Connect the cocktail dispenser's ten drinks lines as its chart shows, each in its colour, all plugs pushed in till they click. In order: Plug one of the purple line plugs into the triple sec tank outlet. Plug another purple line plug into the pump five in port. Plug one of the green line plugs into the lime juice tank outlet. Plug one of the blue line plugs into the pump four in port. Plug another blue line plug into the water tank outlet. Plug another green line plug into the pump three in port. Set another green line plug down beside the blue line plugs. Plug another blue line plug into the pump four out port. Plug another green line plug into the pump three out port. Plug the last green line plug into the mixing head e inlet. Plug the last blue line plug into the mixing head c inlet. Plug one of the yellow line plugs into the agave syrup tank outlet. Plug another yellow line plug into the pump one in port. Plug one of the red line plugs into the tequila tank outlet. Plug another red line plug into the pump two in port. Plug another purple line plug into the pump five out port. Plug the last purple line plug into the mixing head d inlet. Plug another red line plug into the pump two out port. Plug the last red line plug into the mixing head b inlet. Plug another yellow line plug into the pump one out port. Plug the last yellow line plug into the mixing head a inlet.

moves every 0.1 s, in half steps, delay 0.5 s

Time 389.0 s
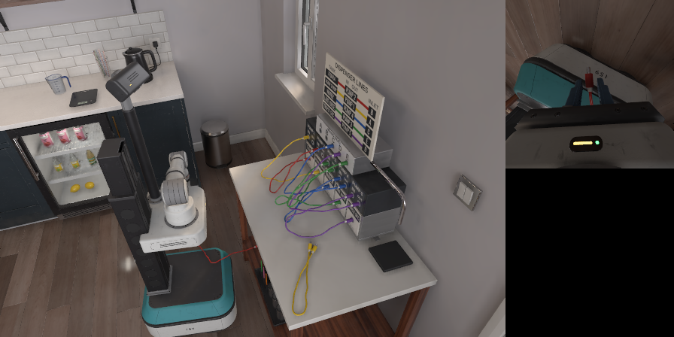C539 R371947619481589457579539547028e381802644

hold
R499502497
R500500500
hold
hold
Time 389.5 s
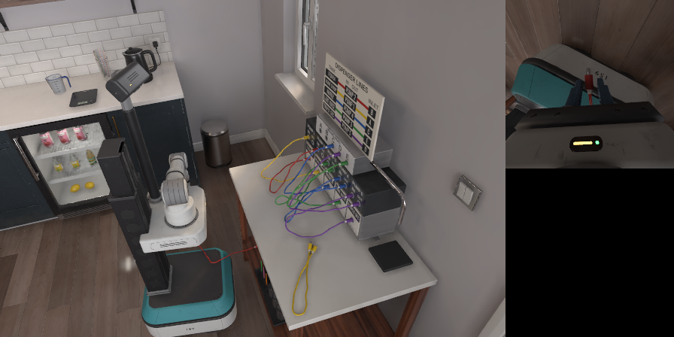C539 R371948619481589458579539547028e381803644

R500500500500500500472
hold
hold
hold
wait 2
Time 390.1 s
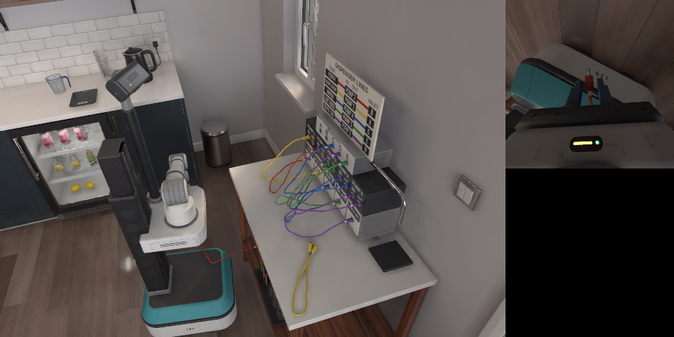C539 R371949618481589458579539547028e381804643

hold
hold
R507468516
R513436530
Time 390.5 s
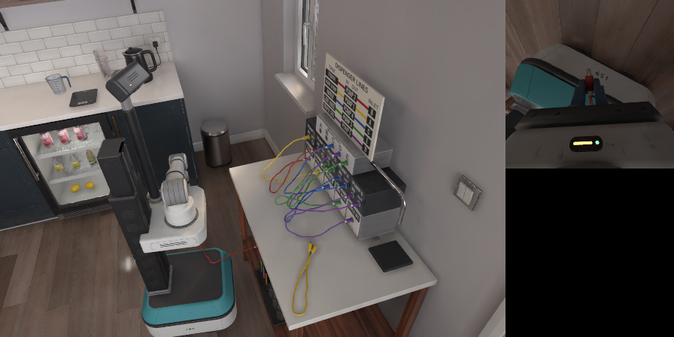C539 R371949618481589458579539547015e381804643

R515408538499502497500
R513398530496502495500
R508390526495502493500
R503388518496502491500
R501386514495504488500
R501386514495504488500
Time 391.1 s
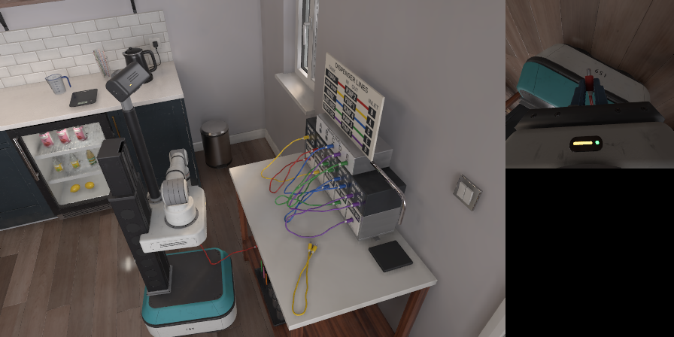C539 R372941622481589458579539547015e382798645

R502386513497504489500
R502388513497504489500
R502388513499504490500
R502388513500504493500
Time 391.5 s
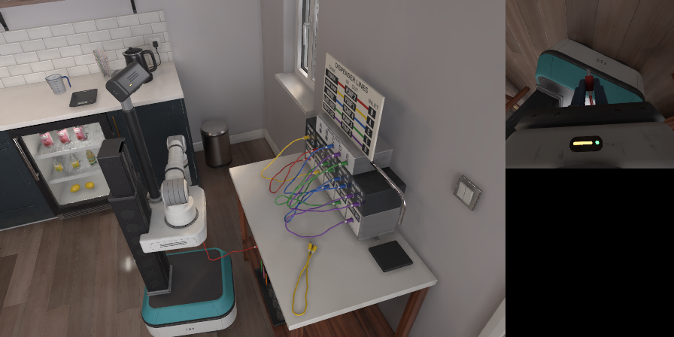C539 R374919627485589457582536545015e383777648

R502386513504504493500
R505388512506504494500
R505388512507504495500
R505388512511506497500
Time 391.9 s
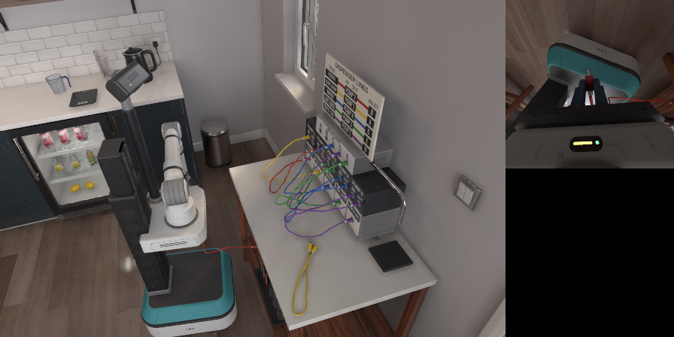C539 R374896629490589456586530542015e381754646

R505388512514508496500
R506388510514508496500
R506388510514506496500
R506388513514506496500
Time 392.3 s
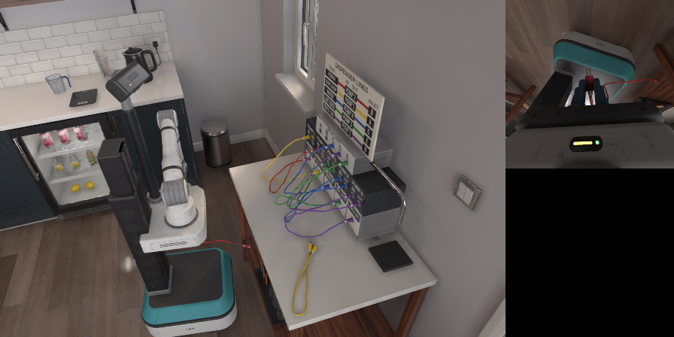C539 R375874632493591459588525540015e381732639

R508388514515508497500
R510390515515510497500
R512390516517510498500
R512390519517510498500
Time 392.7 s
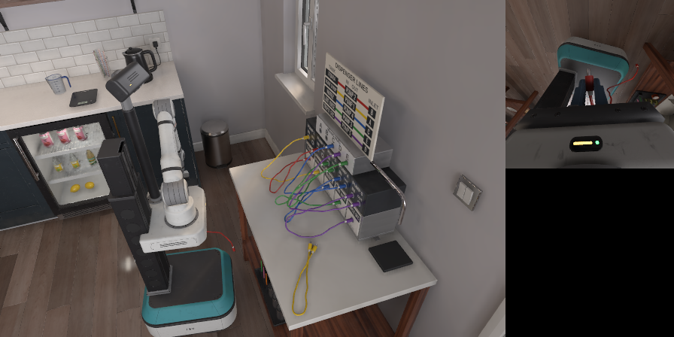C539 R376851634493595468591519538015e384710626

R516388521518510501500
R519390523518512501500
R522392526519512499500
R523392527521512500500
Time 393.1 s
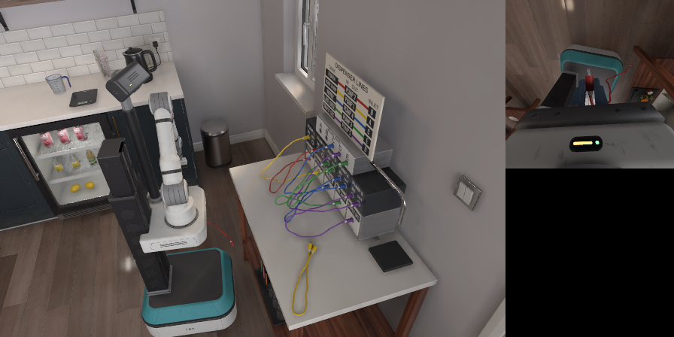C539 R378829637494598480593513534015e388692607

R524390530522512501500
R525392528522512501500
R525392528521514500500
R527392529521514500500
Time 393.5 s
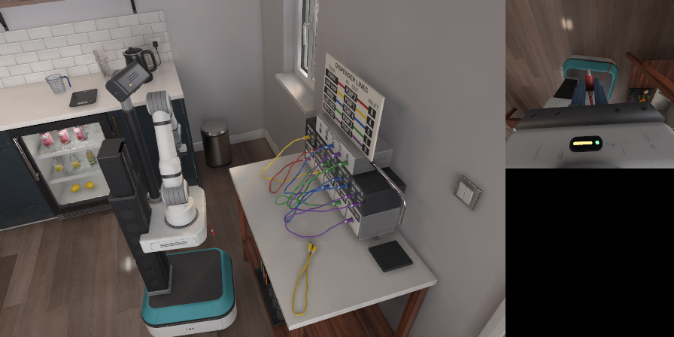C539 R381807641492599493596509528015e393680586

R527390529521514500500
R527392529522514499500
R527390529523514500500
R527390529523512500500
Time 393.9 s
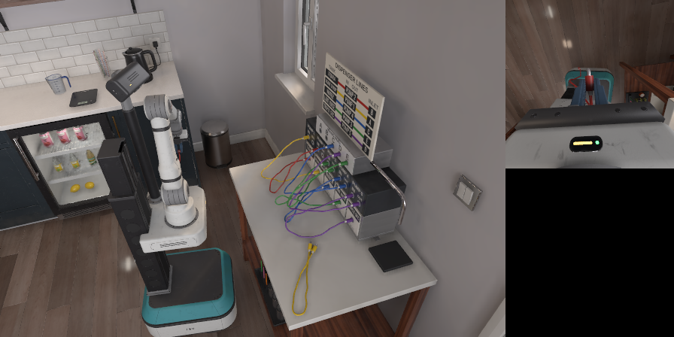C539 R386785647492599509598506521015e397675567

R526388527522512499500
R525390524522512499500
R525388521522512499500
R525388517522510499500
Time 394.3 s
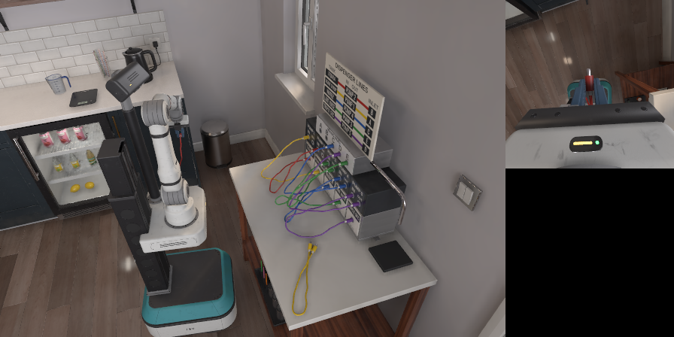C539 R392763652494597524599503512015e399673553

R523386516522510499500
R523386513522508499500
R520384509520506498500
R521386508519506499500
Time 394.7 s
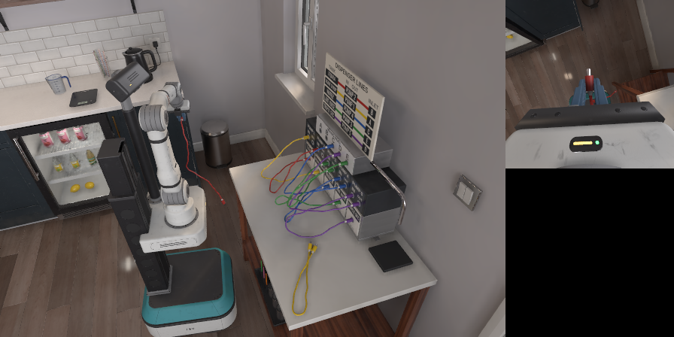C539 R397740657497592539600502504015e399673543

R520384505521506500500
R520384505522506499500
R519384504520504498500
R520384505520504498500
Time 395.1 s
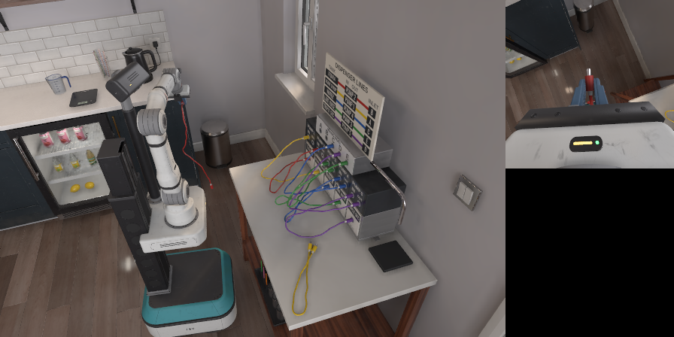C539 R401718660501585552600500498015e399674537

R520386505521506500500
R521384503522506499500
R521384503522504499500
R521384503520504498500
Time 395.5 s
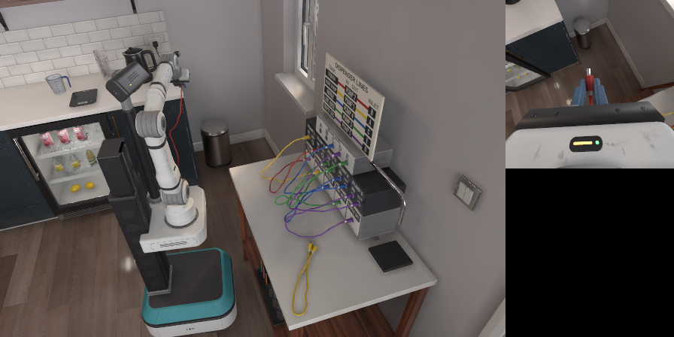C539 R405694661504577564600500494015e398674534

R520384505520506498500
R519384504520506498500
R520384505522506499500
R521386503522504499500
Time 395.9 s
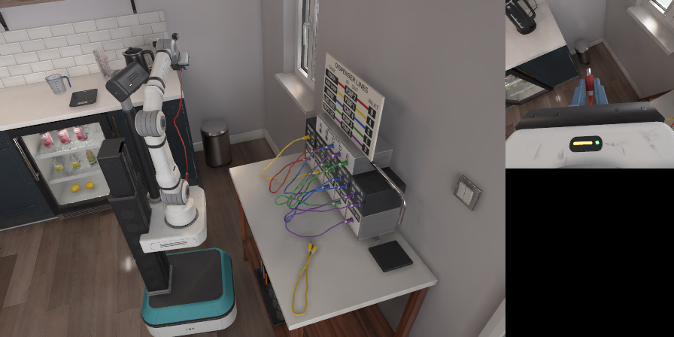C539 R410671661507567574600500491015e398674536

R517400503518504497500
R513420501514504496500
R508454502508502498500
R504482500
